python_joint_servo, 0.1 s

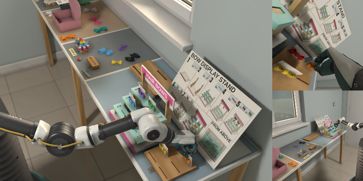R joints 62 33 49 15 -53 -17, 680 -605 827, 14 -34 -93, 97 -13 20, 0, tips 15 40 124, 24 52 125, 7 53 125, -10 40 62, -21 40 56. Torso joints 207. Base. Camera 111 -1070 1735, 44 62 -64, 82 -58 0
arm.servo_j([1.076, 0.568, 0.854, 0.259, -0.927, -0.296])
arm.gripper.move(0.000)
arm.move_thumb(0.015, 0.040, 0.124)
arm.move_index(0.024, 0.052, 0.125)
arm.move_middle(0.007, 0.053, 0.125)
arm.move_ring(-0.010, 0.040, 0.062)
arm.move_little(-0.021, 0.040, 0.056)
torso.move(0.207)
base.move(0.000, 0.000, 0.000)

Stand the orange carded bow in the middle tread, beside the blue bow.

arm.servo_j([1.074, 0.572, 0.874, 0.260, -0.944, -0.293])
arm.move_thumb(0.016, 0.050, 0.120)
arm.move_index(0.023, 0.046, 0.124)
arm.move_middle(0.006, 0.047, 0.122)
arm.move_ring(-0.010, 0.040, 0.060)
arm.move_little(-0.020, 0.041, 0.054)
